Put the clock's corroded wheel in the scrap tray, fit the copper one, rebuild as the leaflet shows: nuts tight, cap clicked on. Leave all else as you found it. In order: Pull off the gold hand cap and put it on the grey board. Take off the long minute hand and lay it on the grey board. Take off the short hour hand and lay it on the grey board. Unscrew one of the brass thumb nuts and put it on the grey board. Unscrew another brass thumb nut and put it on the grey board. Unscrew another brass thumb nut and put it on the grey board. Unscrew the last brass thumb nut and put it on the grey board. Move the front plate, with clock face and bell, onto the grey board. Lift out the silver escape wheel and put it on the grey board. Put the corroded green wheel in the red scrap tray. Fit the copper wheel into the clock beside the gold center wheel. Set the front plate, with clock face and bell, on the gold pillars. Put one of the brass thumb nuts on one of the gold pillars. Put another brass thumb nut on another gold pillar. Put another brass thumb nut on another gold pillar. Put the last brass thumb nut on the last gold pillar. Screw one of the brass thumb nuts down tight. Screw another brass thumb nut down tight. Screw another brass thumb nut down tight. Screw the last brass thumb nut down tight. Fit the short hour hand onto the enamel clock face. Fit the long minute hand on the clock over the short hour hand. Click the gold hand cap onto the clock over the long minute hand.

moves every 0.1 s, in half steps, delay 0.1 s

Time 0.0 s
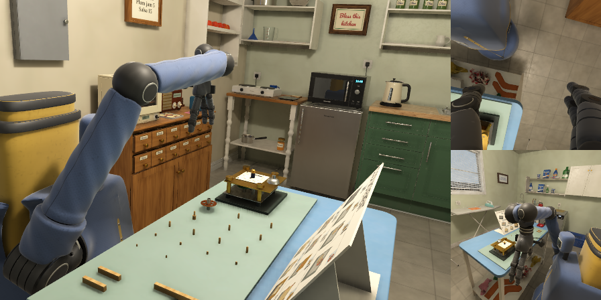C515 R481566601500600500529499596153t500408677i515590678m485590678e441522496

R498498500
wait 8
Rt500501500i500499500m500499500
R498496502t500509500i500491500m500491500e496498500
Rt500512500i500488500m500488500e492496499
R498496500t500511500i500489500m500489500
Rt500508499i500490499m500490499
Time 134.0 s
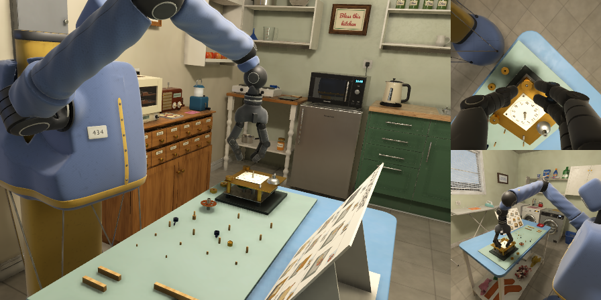C515 R527580549500600500598500519030t500473677i515525678m485526679e461467464

R498524504500498500500
R499524503
R499520503
R498514501
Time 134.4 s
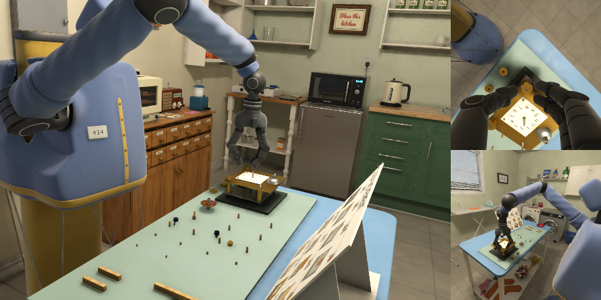C515 R527585549500600500598500520030t500473677i515525678m485526679e462470464

R498506501
hold
Rt500504500i500496500m500494499
Rt500505500i500495500
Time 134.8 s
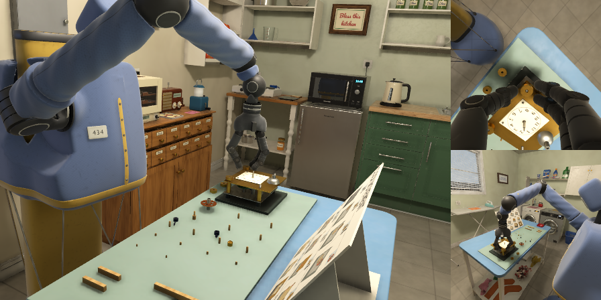C515 R527587549500600500598500520030t500473677i515525678m485526679e463471464

Rt500505500m500494500
Rt500505500i500495500m500495500
Rt500505500i500495500m500495500
Rt500505500i500495500m500494500
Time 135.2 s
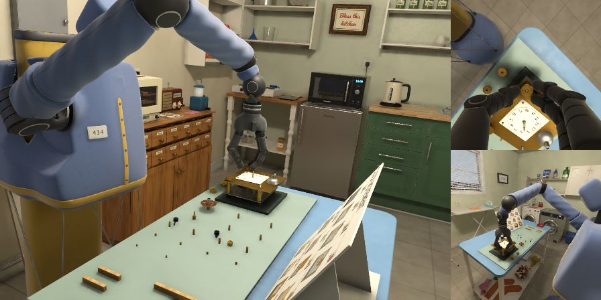C515 R527587549500600500598500520019t500479677i515520678m485520678e463471463

Rt500499500i500495500m500495500
R499500503t500502499i500499499m500499499
Rt500506497i500497498m500497498
Rt500510497i500496498m500496498
Rt500510497i500495498m500495498
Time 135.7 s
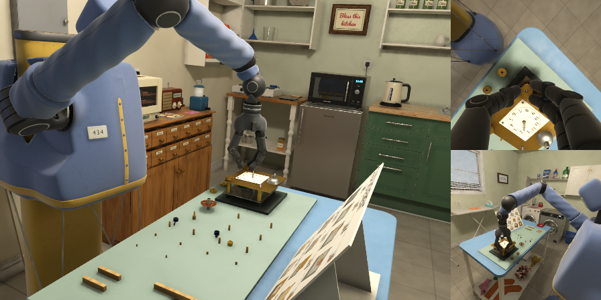C515 R527587549500600500598500520014t500480677i515517678m485517678e463471464

Rt500508497
Rt500506498i500496499m500496499
Rt500504498i500497499m500497499
hold
R499500503500494500500e498494504
R499500503500458500500e492484510
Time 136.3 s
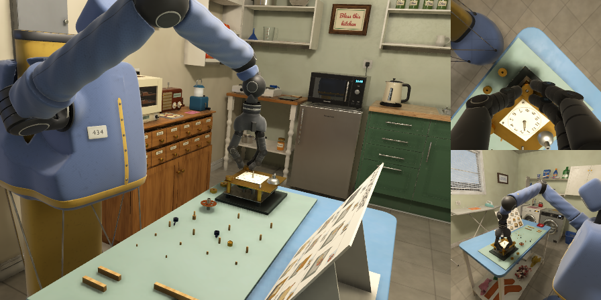C515 R527587549500600500598500520013t500481676i515517678m485516678e463471463

R499498503500420500500
R501498502500404500500e487472517
R501500502500402500500
R499498503500402500500e485470521
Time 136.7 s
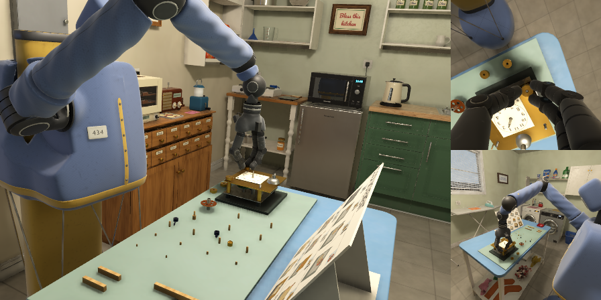C515 R527587549500600500570500571013t500481676i515517678m485516678e460464468

R501500502500400500500
R501500502500400500500e483470525
R501500502501400502500
R499500503501400502500e484470527
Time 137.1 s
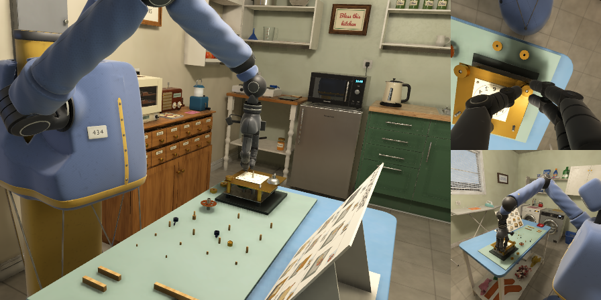C515 R527587549500600500504500600013t500481676i515516677m485516678e456457474

R500500504502398499500
R500500504502396499500e482468535
R499500503501398502500
R498500504500398500500
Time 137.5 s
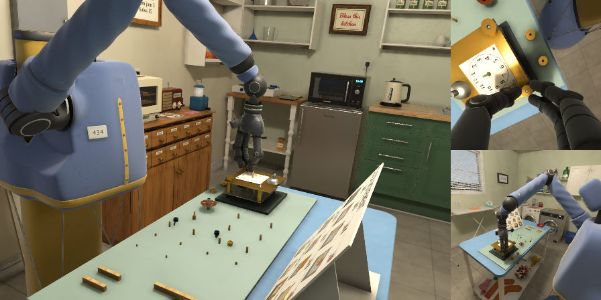C515 R528587549500600501440500580013t500481676i515516677m485516677e453452479

R499500506500396500500e482472539
R498500504501396502500e481470545
R498500504501394502500
R498502504502396499500e483476544
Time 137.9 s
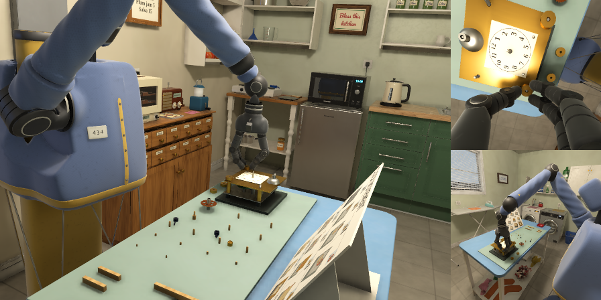C515 R528587549499600500401499515013t500481676i515516677m485516677e449445489

R498500504502396499500
R495500503500396500500
R495502503501396502500e484480550
R497500502501402502500
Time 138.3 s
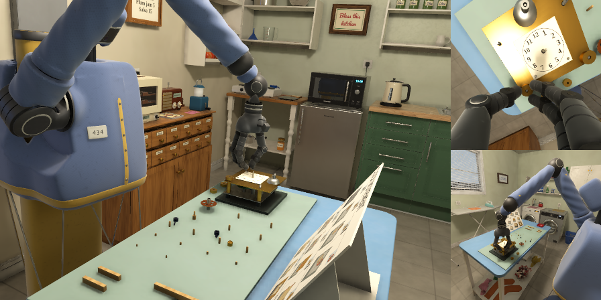C515 R528587550500600499425499434013t500481676i515516677m485516677e443438502

R497500502502412499500e497498511
R497502502502418499500e502504496
R496502500501418502500e507506489
R496500500500418500500e505502497
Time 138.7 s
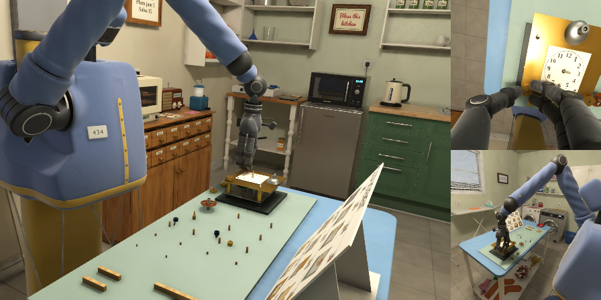C515 R527587550500600500482500402012t500481676i515516677m485515677e442437504

R496502500500420500500e505504492
R496502500500418500500
R497502499501418502500e503504498
R498500501500418500500t500503500i500498500m500499500e503502498
